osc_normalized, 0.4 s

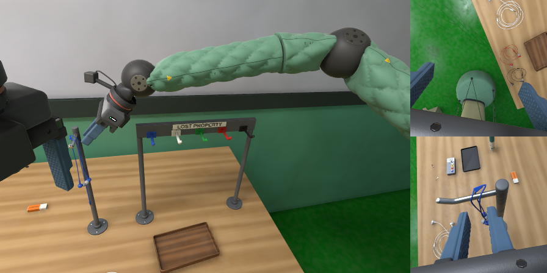R 1079 -140 405, 53 41 -74, 61 -79 0, 23. L 851 163 557, 0 0 -100, 0 -100 0, 110. Camera 628 247 774, 27 -80 -54, -92 -38 9

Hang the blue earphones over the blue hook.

[0.083, 0.064, -0.116, 0.000, 0.000, 0.000, 0.58, 0.001, 0.002, -0.001, 0.000, 0.000, 0.000, -1.00]
